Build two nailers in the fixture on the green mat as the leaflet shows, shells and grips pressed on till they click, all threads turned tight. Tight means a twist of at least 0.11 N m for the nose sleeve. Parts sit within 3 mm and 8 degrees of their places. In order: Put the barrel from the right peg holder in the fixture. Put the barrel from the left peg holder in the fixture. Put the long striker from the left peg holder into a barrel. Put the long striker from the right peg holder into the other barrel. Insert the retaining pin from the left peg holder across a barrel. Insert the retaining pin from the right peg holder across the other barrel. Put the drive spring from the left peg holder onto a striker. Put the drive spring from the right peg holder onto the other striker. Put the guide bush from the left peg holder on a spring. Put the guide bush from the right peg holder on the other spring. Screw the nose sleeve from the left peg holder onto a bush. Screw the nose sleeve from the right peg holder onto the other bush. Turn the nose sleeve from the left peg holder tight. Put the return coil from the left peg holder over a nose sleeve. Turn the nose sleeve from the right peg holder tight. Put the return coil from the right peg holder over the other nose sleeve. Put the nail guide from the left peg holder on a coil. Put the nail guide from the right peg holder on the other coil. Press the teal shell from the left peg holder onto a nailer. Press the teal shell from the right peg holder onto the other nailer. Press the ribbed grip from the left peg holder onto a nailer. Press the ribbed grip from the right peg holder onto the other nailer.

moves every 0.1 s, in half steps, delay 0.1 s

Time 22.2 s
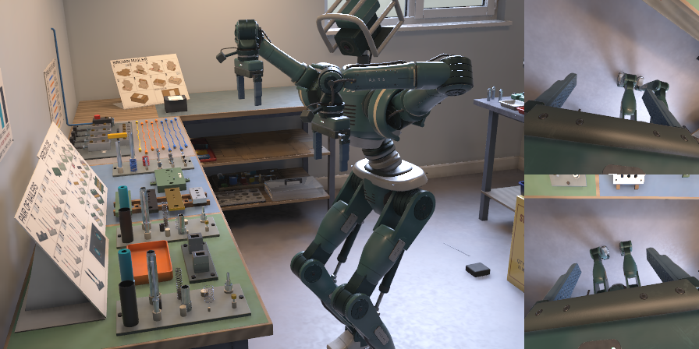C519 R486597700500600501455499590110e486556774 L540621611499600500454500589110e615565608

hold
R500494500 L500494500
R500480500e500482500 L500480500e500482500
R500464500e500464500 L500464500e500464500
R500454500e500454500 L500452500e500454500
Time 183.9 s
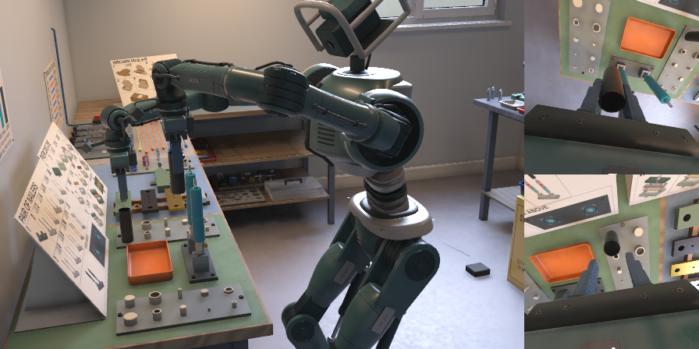C519 R399646627501600501478499597046e462586666 L449605567500600501475499597033e508554521

L534500561e497484521
R500502497 L521530539e495498509
L509546514e494512497
L501536501
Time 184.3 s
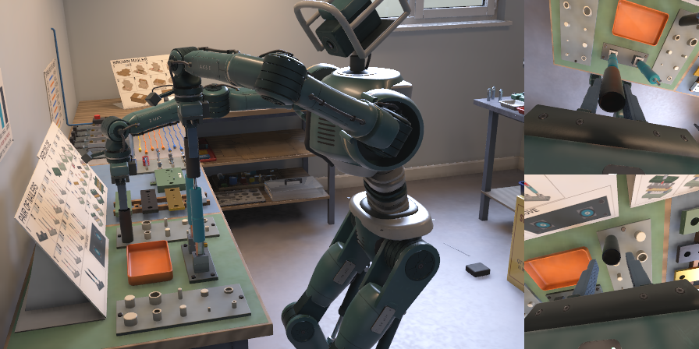C519 R399651627500600501478499597046e462588665 L456603580500600500475500597033e507551526

R500500500
hold
hold
R500518500 L500510500
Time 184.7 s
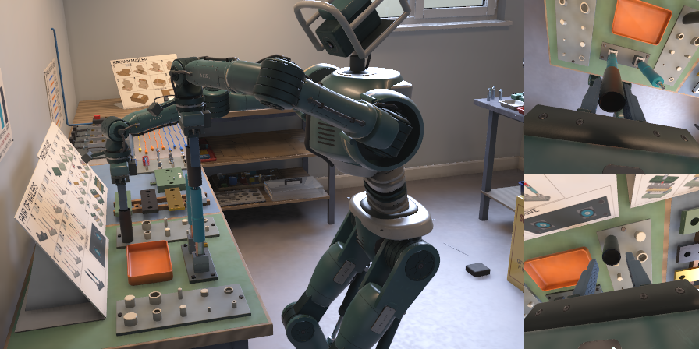C519 R399651627500600501478499597046e462589665 L456608580500600500475500597033e506552525

R500536500 L500518500
R500550500 L500524500
R500552500 L500524500
R500544500 L500522500
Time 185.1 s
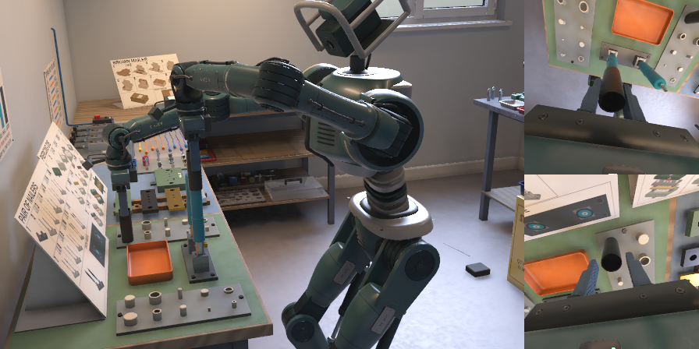C519 R398658627500600501478499597046e462592664 L456611580500600500475500597033e506554525

R499532501 L500520500
R500516500 L500516500
L500512500
L500510500
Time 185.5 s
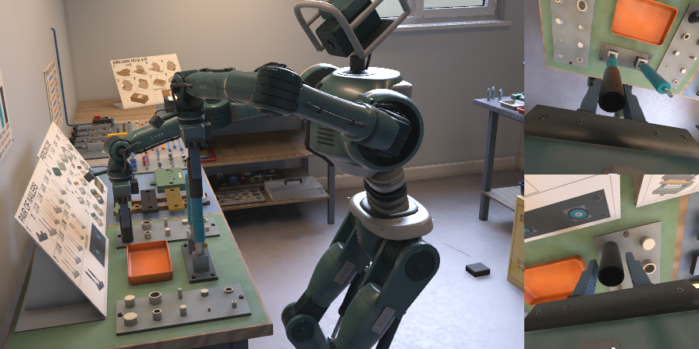C519 R399665627500600501478499597046e463596662 L456616580500600500475500597033e505556524

L500510500
hold
L500502500
hold
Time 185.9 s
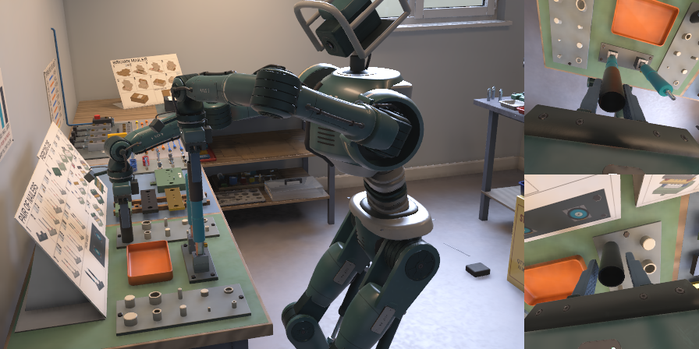C519 R399665627500600501478499597046e463596662 L456617580500600500475500597033e504556524

hold
R500500500500502500460 L500508500
R500500500500502500460 L500516500
R500500500500500500460 L500520500
R500500500500498500464 L500520500501500501500
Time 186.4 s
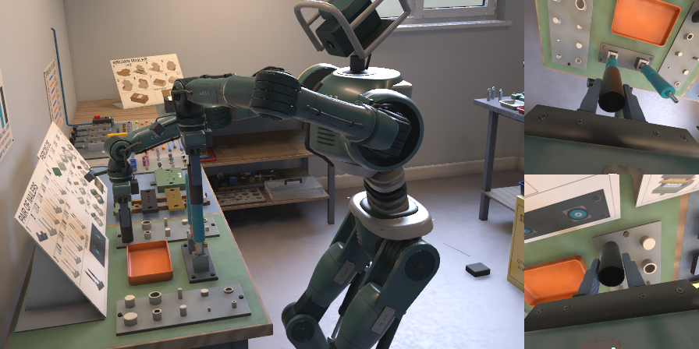C519 R399665627500600501479499598034e463596662 L456620580500600500475500597033e504557524

L500516500e500502497
L500514500
L500512500
L500512500
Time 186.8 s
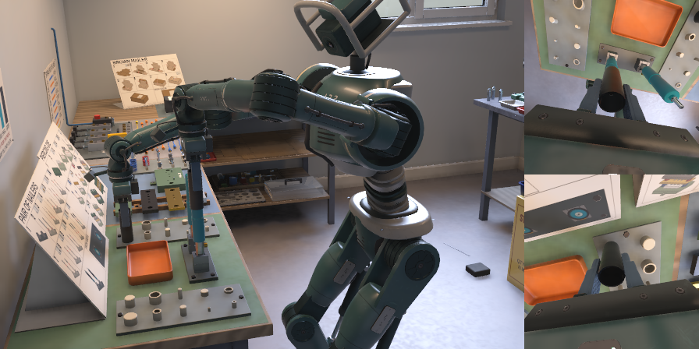C519 R399665627500600501478499597033e463596662 L456623580500600500475500597033e504558523

hold
L500512500
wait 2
L499506499
L499500499
L501498499
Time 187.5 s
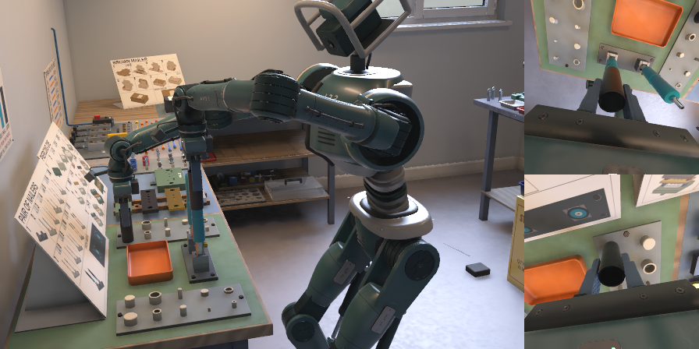C519 R399665627500600501478499597033e463596662 L456623580500600500475500597033e504559524

hold
L500500500
L500504500
L500508500
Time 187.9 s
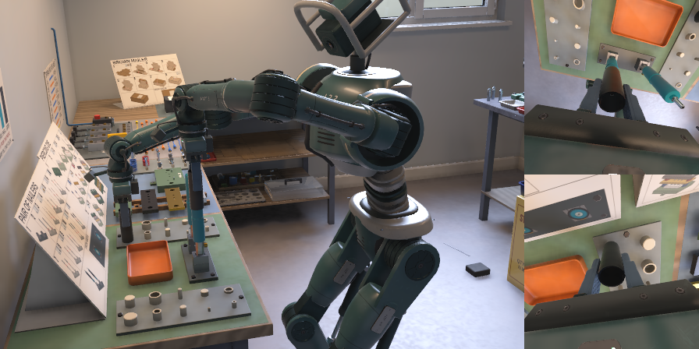C519 R399665627500600501478499597033e463596662 L456623580500600500475499597033e504559523

L500508500
L500506500
hold
hold
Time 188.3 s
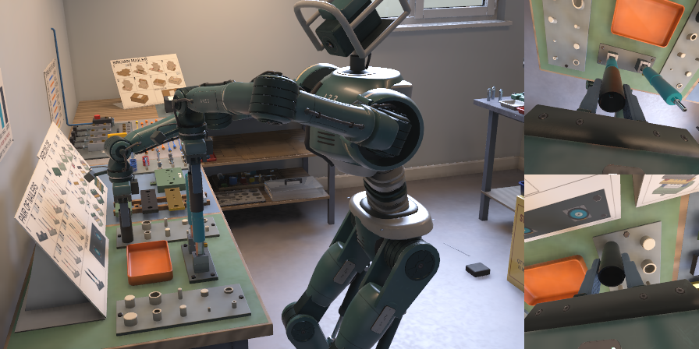C519 R399665627500600501478499597033e463596662 L456624580500600501475499597033e504559523

hold
L500506500
L500512500
L500516500
L500514500
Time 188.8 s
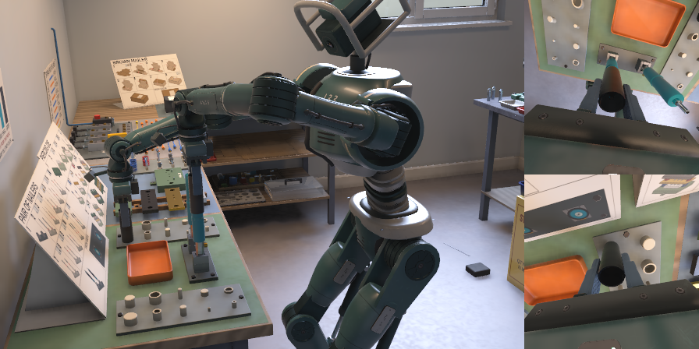C519 R399665627500600501478499597033e463596662 L456626580500600500475500597033e503560523

L500514500
L500514500
L500512500
L500510500
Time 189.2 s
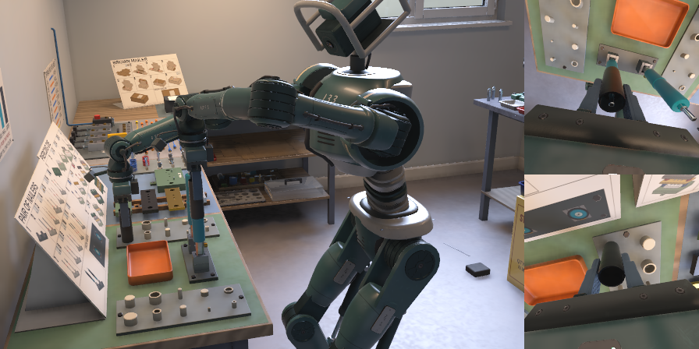C519 R399665627500600501478499597033e463596662 L456629580500600500475500597033e503562523

L500506500
hold
hold
L500506500
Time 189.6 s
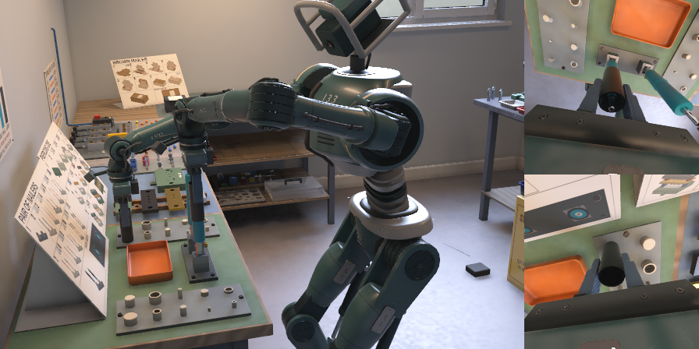C519 R399665627500600501478499597033e463596662 L456630580500600500475500597033e502562523

L500512500e499498504
L500514500
L500512500
hold
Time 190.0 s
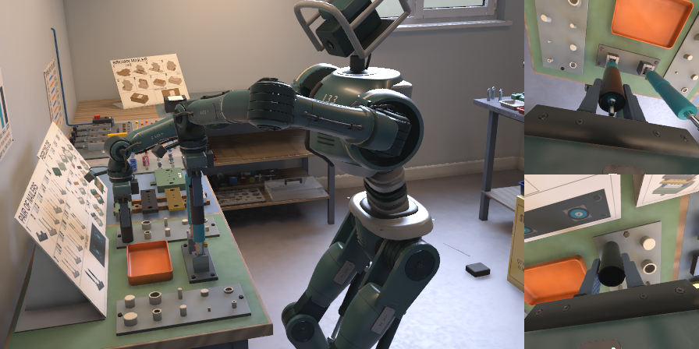C519 R399665627500600501478499597033e463596662 L456632580500600500475500597033e502562523

L500502500
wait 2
L500506500
L500512500
L500514500
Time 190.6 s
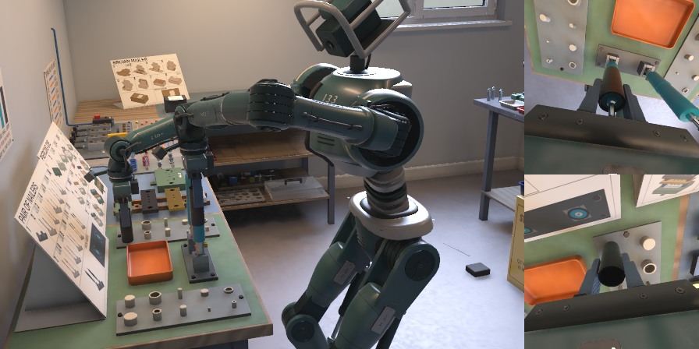C519 R399665627500600501478499597033e463596662 L456634580500600500475500597033e502563523

L501518499
R499502499 L501522499500500497500
L501528499
L501532499
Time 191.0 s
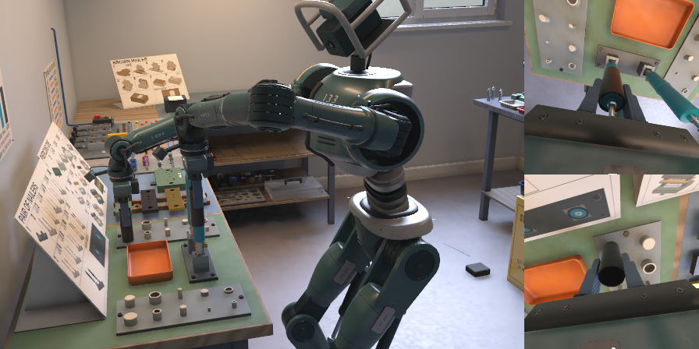C519 R399665627500600501478499597033e463596662 L455634580499600500475499597033e502563523

L501534499
L501536499
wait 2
L501526499
L501514499
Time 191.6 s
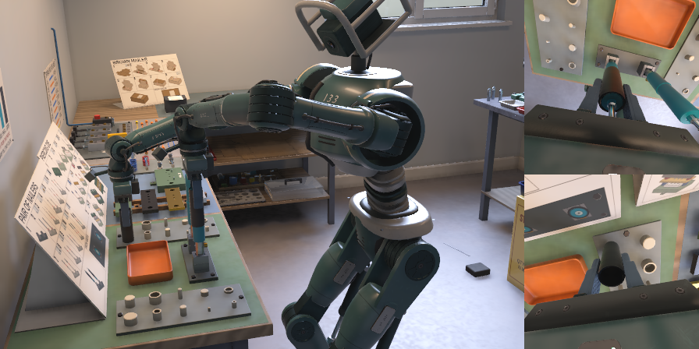C519 R399665627500600501478499597033e463597662 L455634580500600500475500597033e502564524

L501504499
L501496499
L501494499
hold
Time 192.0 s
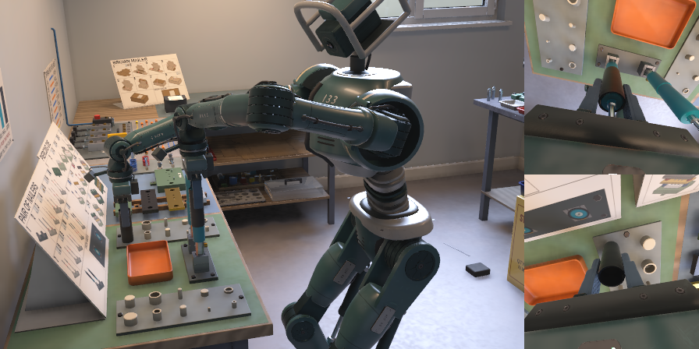C519 R398665627500600501478499597033e463596662 L455634580500600500475500597033e502564523

hold
hold
hold
L500500500
L500504500
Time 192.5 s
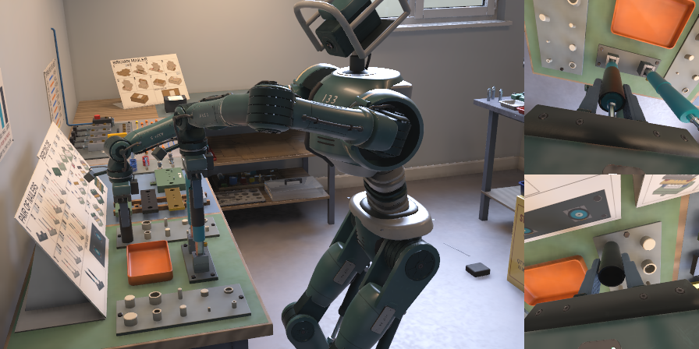C519 R398665627500600501478499597033e463596662 L455634580500600501475499597033e502564523

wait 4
L501502499
hold
hold
R500482500 L501502499499500499512
R500462500 L501498499
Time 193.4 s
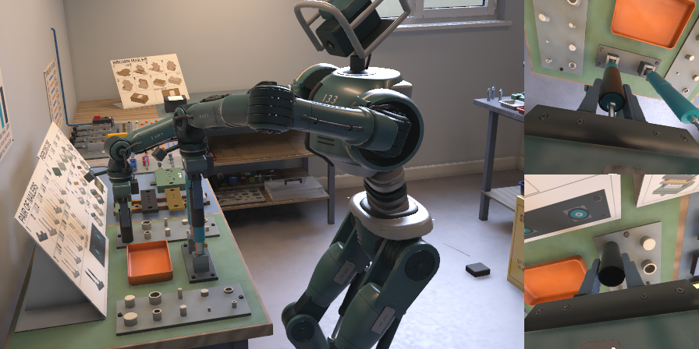C519 R398665627500600501478499597033e463596662 L455634580500600501475499597033e502564523

R500442500 L501476499500500500500
R506432497 L500446500e510472501
R515414495 L501420496e516462501
R528402490 L505410488e522458496
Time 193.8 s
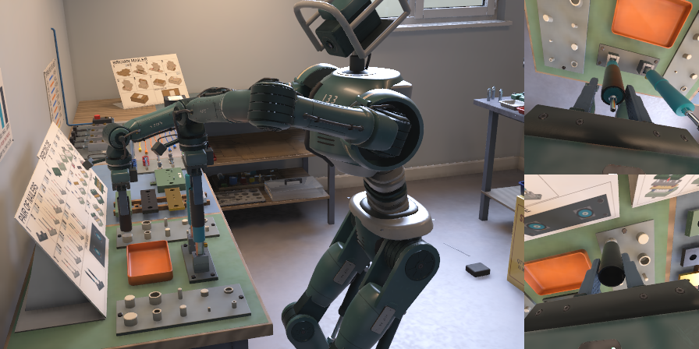C519 R399654627500600501478499597033e462590666 L456629579500600501475499597045e503561523

R540404486 L517432458
R553410478 L527460430
R564418475e507444531 L529484415
R570424472e511446526 L526496415
